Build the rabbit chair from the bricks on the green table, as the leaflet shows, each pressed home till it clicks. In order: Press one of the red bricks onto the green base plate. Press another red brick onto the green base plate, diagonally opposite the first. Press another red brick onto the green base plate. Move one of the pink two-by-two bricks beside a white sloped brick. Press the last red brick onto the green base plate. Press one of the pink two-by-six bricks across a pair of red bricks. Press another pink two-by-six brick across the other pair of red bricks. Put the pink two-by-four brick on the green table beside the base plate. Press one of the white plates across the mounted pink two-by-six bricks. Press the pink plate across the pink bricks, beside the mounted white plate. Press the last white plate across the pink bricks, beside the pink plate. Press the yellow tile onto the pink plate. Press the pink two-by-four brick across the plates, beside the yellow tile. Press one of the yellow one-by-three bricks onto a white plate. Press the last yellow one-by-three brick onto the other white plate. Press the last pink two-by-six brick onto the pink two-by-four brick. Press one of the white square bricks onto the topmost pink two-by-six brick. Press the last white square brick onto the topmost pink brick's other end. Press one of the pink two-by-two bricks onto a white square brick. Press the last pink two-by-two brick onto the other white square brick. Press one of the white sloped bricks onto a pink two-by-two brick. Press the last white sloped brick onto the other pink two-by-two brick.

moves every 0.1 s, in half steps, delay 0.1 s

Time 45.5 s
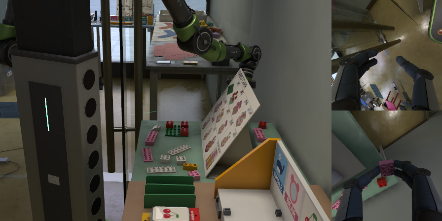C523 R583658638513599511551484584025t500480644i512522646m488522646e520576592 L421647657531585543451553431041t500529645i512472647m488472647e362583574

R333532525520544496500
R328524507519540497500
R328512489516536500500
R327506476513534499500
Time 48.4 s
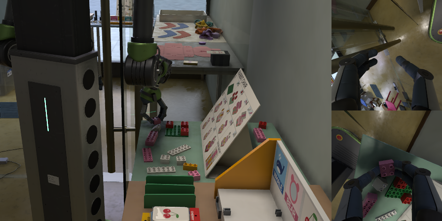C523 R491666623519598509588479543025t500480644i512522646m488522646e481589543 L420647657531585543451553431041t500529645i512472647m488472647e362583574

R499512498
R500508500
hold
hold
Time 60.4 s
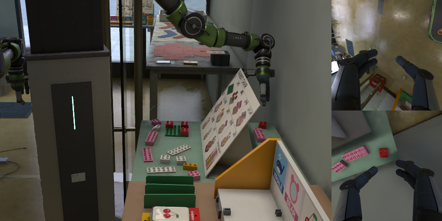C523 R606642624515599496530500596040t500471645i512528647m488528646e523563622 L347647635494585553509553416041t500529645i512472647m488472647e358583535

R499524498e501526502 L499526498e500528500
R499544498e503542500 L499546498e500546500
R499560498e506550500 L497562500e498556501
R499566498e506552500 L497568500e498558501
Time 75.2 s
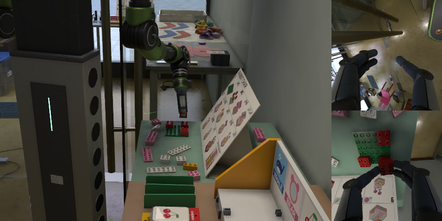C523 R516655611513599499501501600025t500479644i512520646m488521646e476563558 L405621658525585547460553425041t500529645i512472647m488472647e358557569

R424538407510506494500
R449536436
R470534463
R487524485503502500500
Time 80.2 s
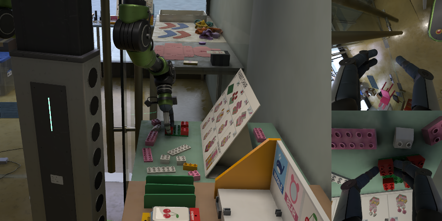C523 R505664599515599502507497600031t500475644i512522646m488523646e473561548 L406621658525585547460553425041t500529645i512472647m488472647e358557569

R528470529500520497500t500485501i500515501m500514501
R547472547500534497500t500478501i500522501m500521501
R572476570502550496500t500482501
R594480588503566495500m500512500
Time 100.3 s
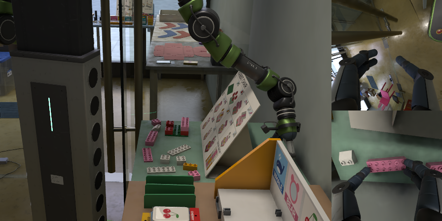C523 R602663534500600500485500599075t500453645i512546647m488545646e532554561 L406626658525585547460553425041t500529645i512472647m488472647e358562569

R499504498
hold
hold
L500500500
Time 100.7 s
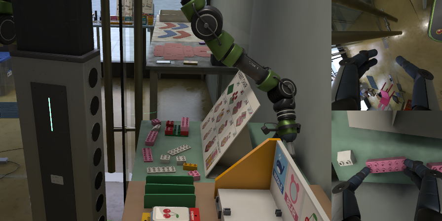C523 R602664533500600501485499599076t500453645i512546647m488546646e534553561 L405626658525585547460553425041t500529645i512472647m488472647e358562569

hold
Rt500506500i500495500m500495500
hold
hold
Rt500505500i500495500m500495500
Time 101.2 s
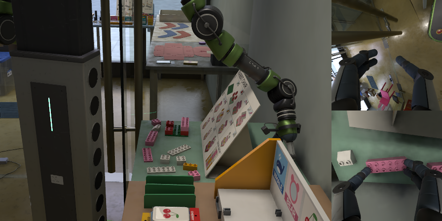C523 R602664533500600501485499599072t500456645i512545646m488545646e534553561 L406626658525585547460553425041t500529645i512472647m488472647e358562569

Rt500505500m500495500
Rt500505500i500499500
Rt500505500m500495500
Rt500505500m500495500
Ri500496500m500496500
Rt500512499i500489500m500490500
R496504501t500520496i500483499m500484499
Rt500521496i500483499m500482499
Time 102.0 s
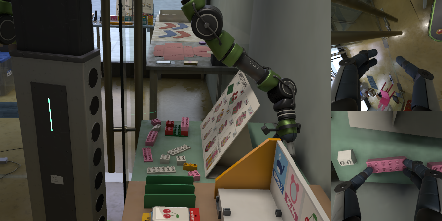C523 R602663533500600500485500599067t500460645i512544646m488544646e534553561 L406626658525585547460553425041t500529645i512472647m488472647e358562569

hold
hold
R496488501
R497470505
R499434517498496501500
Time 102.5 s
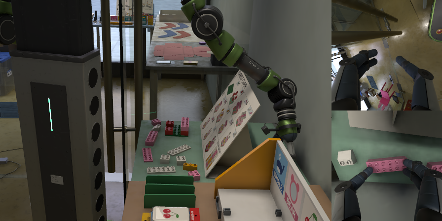C523 R602663533500600501485499599067t500460645i512544646m488544647e533553561 L406626658525585547460553425041t500529645i512472647m488472647e358562569

R501402531500494503500
R500374551500490503500
R499360568501488504500
R498352579501486504500
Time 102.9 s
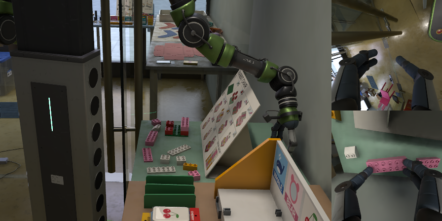C523 R602651537499600500482500598067t500460645i512544647m488544647e521560564 L406626658525585547460553425041t500529645i512472647m488472647e359562569

R493352586503486503500
R486354590501484502500
R477356592503484500500
R468360597502484499500
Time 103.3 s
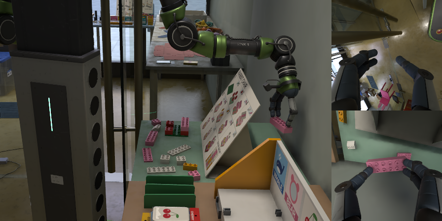C523 R602628550498600500475499597067t500460645i512544647m488544647e513564569 L406626658525585547460553425041t500529645i512472647m488472647e358562569

R460364599500484497500
R449374606500482494500
R439382609499482493500
R428396614496482490500
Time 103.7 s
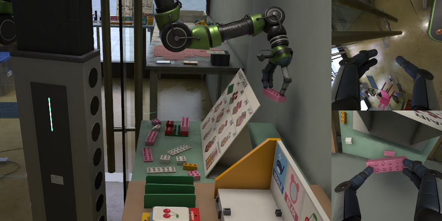C523 R597606566500600500466500594067t500460645i512544647m488544647e506566572 L406626658525585547460553425041t500529645i512472647m488472647e358562569

R416410619497482487500
R402434621494482484500
R390458621494482481500
R379492617493482477500
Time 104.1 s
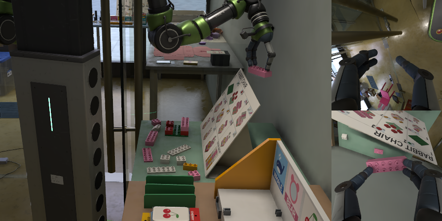C523 R585591585507600498457505590067t500460645i512544647m488544647e497568575 L406626658525585547460553425041t500529645i512472647m488472647e358562569

R374520611493486474500
R372550600495490470500
R374572587498494467500
R379590569502498466500
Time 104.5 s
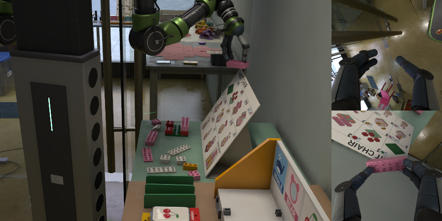C523 R563593605523597494451517586067t500460645i512544647m488544647e479569567 L406626658525585547460553425041t500529645i512472647m488472647e358562569

R386602552508502466500
R395610532515506468500
R404610515523510469500
R415610500529512472500
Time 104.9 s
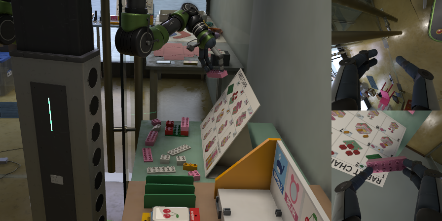C523 R546609614541591497456522587067t500460645i512544647m488544647e473568554 L405626658525585547460553425041t500529645i512472647m488472647e358562569

R423606491533512474500
R430604481535512477500
R434598476538512480500
R442590471541512483500
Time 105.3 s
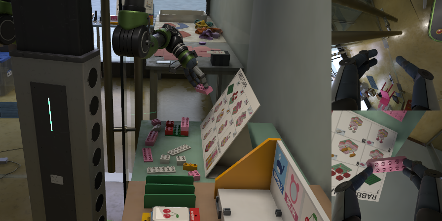C523 R535624613553584508464514592067t500460645i512544647m488544647e473565544 L405626658525585547460553425041t500529645i512472647m488472647e358562569

R448580471538510485500
R461564473530508489500
R472546480523506493500
R484526488
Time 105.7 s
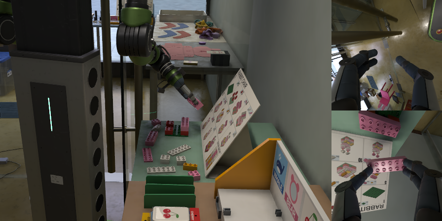C523 R527637609562576521470498595067t500460645i512544647m488544647e477563535 L405626658525585547460553425041t500529645i512472647m488472647e358562569

R492512494507502499500
hold
hold
hold
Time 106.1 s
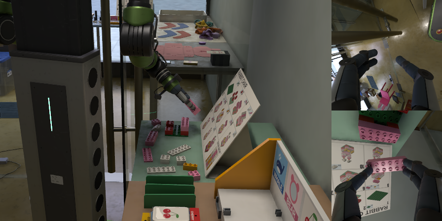C523 R525641608563573524472493596067t500460645i512544647m488544647e478562533 L406626658525585547460553425041t500529645i512472647m488472647e358562569

R500498500
R500490500e500492500 L499490498e500492500
R500478500e500478500 L500478500e500478500
R500466500e500468500 L500466500e500466500
R500468500e501468502 L500468500e500466500
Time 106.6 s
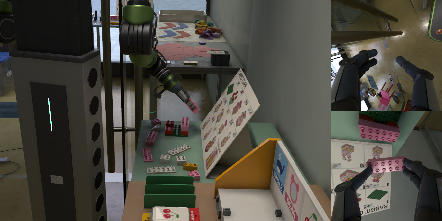C523 R525639608563574524471493596067t500460645i512544647m488544647e478561533 L405624658525585547460553425041t500529645i512472647m488472647e358561569

hold
hold
hold
hold
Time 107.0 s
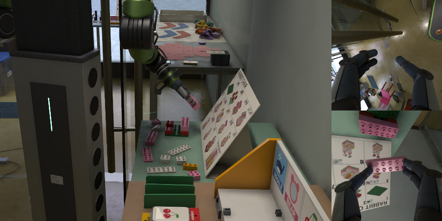C523 R525635608563574524471493596067t500460645i512544647m488544647e478557533 L405621658525585547460553425041t500529645i512472647m488472647e358557569

R495500504497500505500
R490504506493500514500
R479512516487500530500
R470520524479502545500
R463530530475502559500
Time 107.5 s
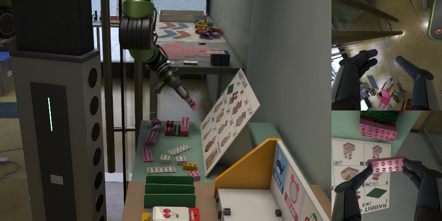C523 R523636609558578522472494596067t500460645i512544647m488544647e477557535 L405621658525585547460553425041t500529645i512472647m488472647e358557569

R457536533472502568500
R454542530477504571500
R453544523486508569500
R460544506498518558500
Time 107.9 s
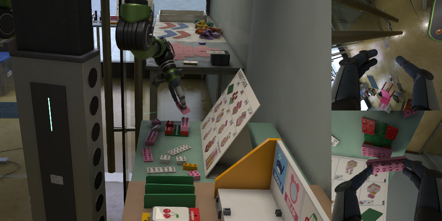C523 R516642613529595509474499597067t500460645i512544647m488544647e475561546 L405621658525585547460553425041t500529645i512472647m488472647e358557569

R468544491507528542500
R475536474507534526500
R480528465503538513500
R480516462494536508500
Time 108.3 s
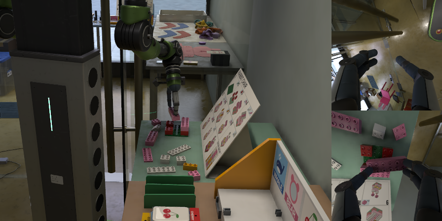C523 R509650613502600508490492599067t500460645i512544647m488544647e473562552 L406621658525585547460553425041t500529645i512472647m488472647e358557569

R479510468488530505500
R484512479487520503500
R491518487
R498516494
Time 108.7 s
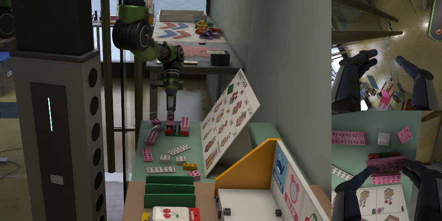C523 R506652608500600502506498600067t500460645i512544647m488544647e473562553 L405621658525585547460553425041t500529645i512472647m488472647e358557569

hold
R499504498500502500500
R499500498
hold
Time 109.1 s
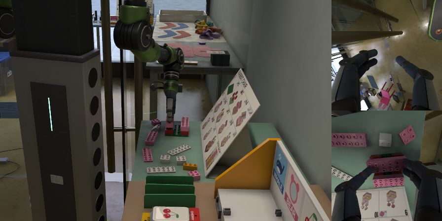C523 R506654607500600501507499600067t500460645i512544647m488544647e473562554 L406621658525585547460553425041t500529645i512472647m488472647e358557569

hold
R499502498
R499506498500502500500
R497508497
R499510498
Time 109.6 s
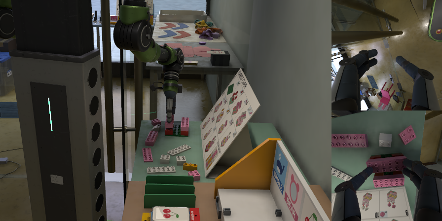C523 R506655607500600501508499600067t500460645i512544647m488544647e473562554 L405621658525585547460553425041t500529645i512472647m488472647e358557569

R500508500
R501506502
R501504502
R501502502
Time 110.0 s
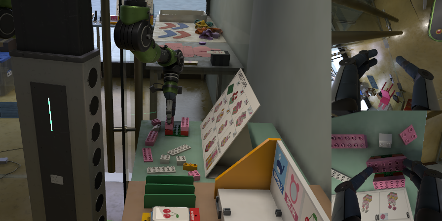C523 R506656607500600501509499600067t500460645i512544647m488544647e474563554 L405621658525585547460553425041t500529645i512472647m488472647e358557569

R501502502
R501504502
R500512500
R499522496
R499530496
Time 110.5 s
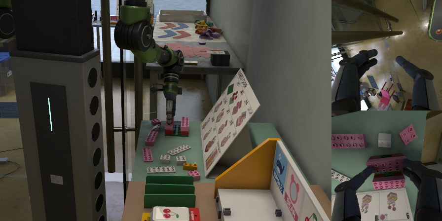C523 R506656608500600501509499600067t500460645i512544647m488544647e474563555 L405621658525585547460553425041t500529645i512472647m488472647e358557569

R499536496
R499532496
R499530496
R500518497497500500500
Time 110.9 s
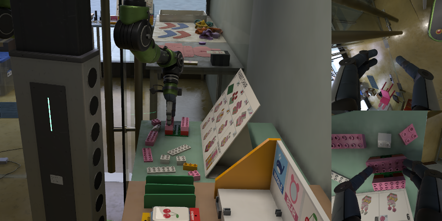C523 R506657607501600502509498600067t500460645i512544646m488544647e474563555 L405621657525584547460553425041t500529645i512472647m488472647e358557569

R500506497 L504498502
R500502497
hold
hold
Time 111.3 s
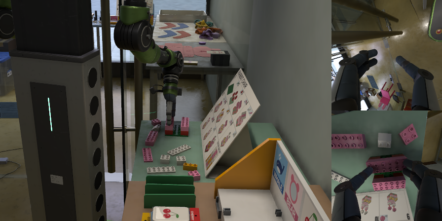C523 R506657607501600502509498600067t500460645i512544646m488544647e474563554 L405621658525585547460553425041t500529645i512472647m488472647e358557569

hold
hold
R499502498t500518497i500485499m500484498
R500500500t500508500i500492500m500491500
Rt500497501i500499501m500499500
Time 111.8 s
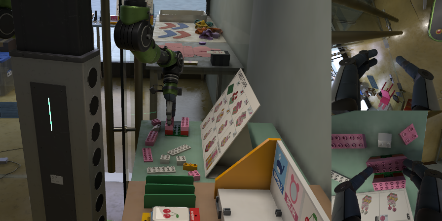C523 R506657607501600502509498600067t500460645i512544646m488544647e474563554 L405621658525585547460553425041t500529645i512472647m488472647e358557569

Rt500493501i500502501m500502500
R500500497t500492500i500503500
R500498497t500491500m500503500
R502484499500500500500t500495500
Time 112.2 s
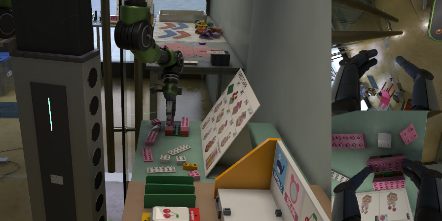C523 R506657607501600501509499600074t500454646i512544647m488545647e474563555 L405621658525585547460553425041t500529645i512472647m488472647e358557569

R507470505502502499500t500499500i500502500m500501500
R527464522506506498500t500501500
R553468542512512495500t500502500i500499500
R585478566519520494500i500499500
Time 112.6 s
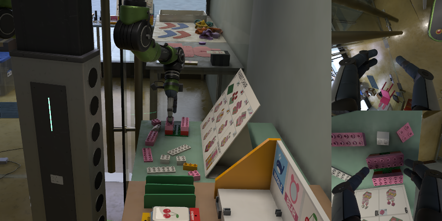C523 R508653609501600503510497599078t500452645i512547647m488546647e473562554 L405621658525585547460553425041t500529645i512472647m488472647e358557569

R611488584520528493500
R627492593519532494500
R637490595514536495500t500504500i500496500m500496500
R643486593509538495500t500512500i500488500m500488500
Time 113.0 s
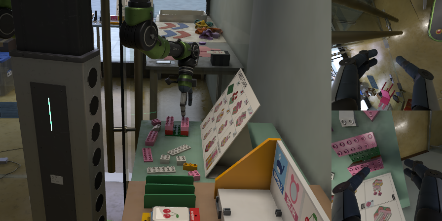C523 R528650624506599513527485595075t500453646i512546647m488546647e480564569 L405621658525585547460553425041t500529645i512472647m488472647e358557569

R646482587505540496500t500512500i500488500
R651478578502542496500t500512500i500488500m500488500
R654476567500544497500t500501500i500499500m500499500
R658476550500544497500t500506499i500495499m500495499
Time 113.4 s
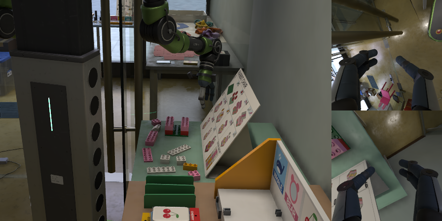C523 R549648636510599514545483588051t500466646i512534647m488534647e493562582 L406621658525585547460553425041t500529645i512472647m488472647e358557569

R662476533499546496500t500504500i500497500m500496500
R664478510500546494500t500505500i500495500m500495500
R664478486502548493500t500501500i500499500m500499500
R653480453503550492500t500509498i500493499m500493499
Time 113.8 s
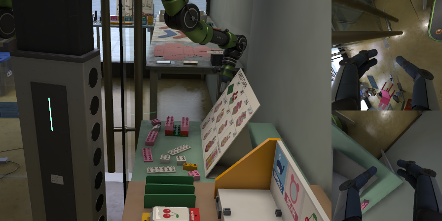C523 R579645641516598510567482571043t500470645i512530646m488530647e520550600 L406621658525585547460553425041t500529645i512472647m488472647e358557569

R640482420503550492500t500501500i500498500m500498500
R609486385505550493500t500507499i500495499m500494499
R583488361505546493500t500497501i500501501m500501501
R551492343505542493500
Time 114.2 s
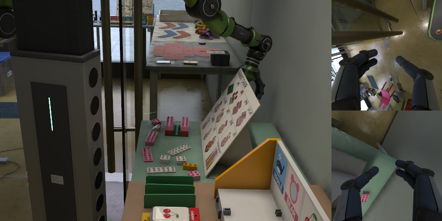C523 R599643626522597507584478550035t500475645i512526646m488526646e533543596 L406621658525585547460553425041t500529645i512472647m488472647e358557568

R528492335505538496500
R511494331504536499500m500501500
R502496330503534503500
R498498331504530507500
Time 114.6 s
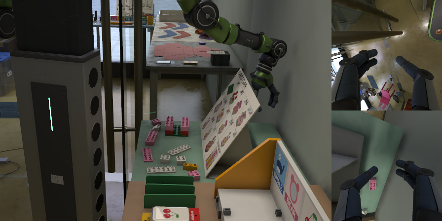C523 R603642599524597505592476531040t500471645i512528647m488528647e529550582 L406621658525585547460553425041t500529645i512472647m488472647e358557569

R498500337502528511500
R495502355502524511500
R496504381501520510500
R495508419
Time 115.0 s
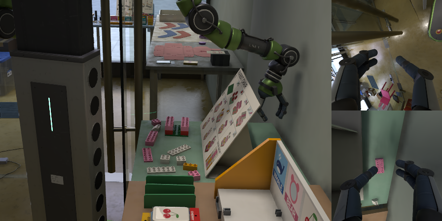C523 R603642575519598503597481517040t500471645i512528647m488528647e530550572 L406621658525585547460553425041t500529645i512472647m488472647e358557569

R497512452498508504500
R497510479
R498506491498502501500
hold
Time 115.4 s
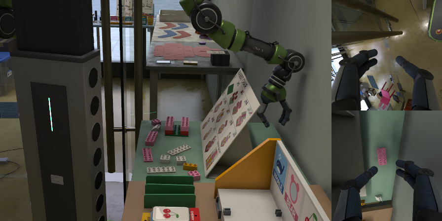C523 R603644569517598503597483514040t500471645i512528647m488528647e532549570 L406621658525585547460553425041t500529645i512472647m488472647e358557569

hold
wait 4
R497496500
hold
hold
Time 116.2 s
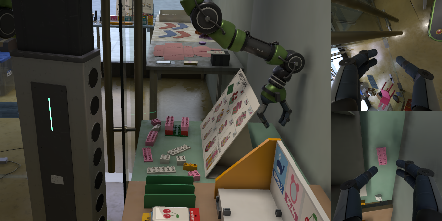C523 R603644569517599502598483514040t500471645i512528647m488528647e532549570 L406621658525585547460553425041t500529645i512472647m488472647e358557569

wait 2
R499502498 L499504498
R499516498e502516499 L497516500e500516500
R499534498e502534499 L497536500e500536500
R497554500e503550500 L497554500e500552500
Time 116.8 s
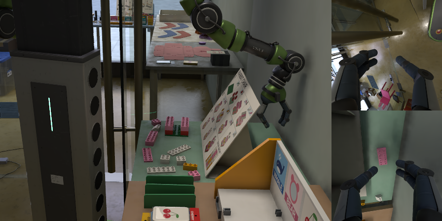C523 R603645569517599502598483514040t500471645i512528647m488528647e532549570 L406622658525585547460553425041t500529645i512472647m488472647e358557569

R497564500e507552499 L499566498e500558500
R497564500e508552501 L499566498e498558501
R499558498e504554499 L499562498e500556500
R499550498e499558498 L497554500e500556500
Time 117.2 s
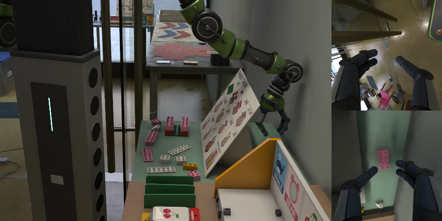C523 R602656569517599502598483514040t500471645i512528647m488528647e533559570 L406632658525585547460553425041t500529645i512472647m488472647e358568569

R499538498e492560499 L497540500e500554500
R497522500
hold
hold
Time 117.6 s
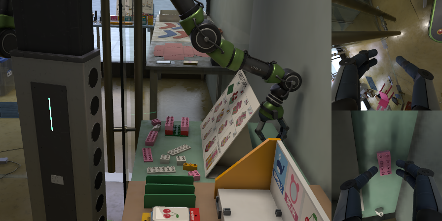C523 R603661569517599502598483514040t500471645i512528647m488528647e532566570 L406639658525585547460553425041t500529645i512472647m488472647e359574569

hold
R497512500
R497522500
R497530500
